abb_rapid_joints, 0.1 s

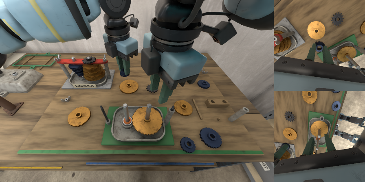R joints 154 24 -91 112 -60 90 -24, 387 -54 202, 0 0 -100, -93 -37 0, 34. L joints 136 18 -87 85 101 -95 23, 544 48 154, 5 -4 -100, -71 -70 -1, 23. Torso joints 318. Base. Head 0 49. Camera 220 1 396, 66 0 -75, 0 -100 0
T_ROB_R: MoveAbsJ [153.9,24.2,-91.0,112.4,-59.6,89.9,-23.6], vmax, fine, tool0;
T_ROB_R: g_MoveTo 34.0;
T_ROB_L: MoveAbsJ [136.5,17.9,-86.7,84.9,100.7,-95.5,22.7], vmax, fine, tool0;
T_ROB_L: g_MoveTo 22.6;
Set_torso [318.5];
Set_base [0.0,0.0,0.0];
Set_head [-0.1,48.7];

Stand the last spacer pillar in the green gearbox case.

T_ROB_R: MoveAbsJ [152.8,32.8,-90.2,116.4,-60.2,93.3,-34.0], vmax, fine, tool0;
T_ROB_L: MoveAbsJ [138.3,20.4,-83.7,95.6,104.6,-97.0,21.8], vmax, fine, tool0;
T_ROB_L: g_MoveTo 0.0;
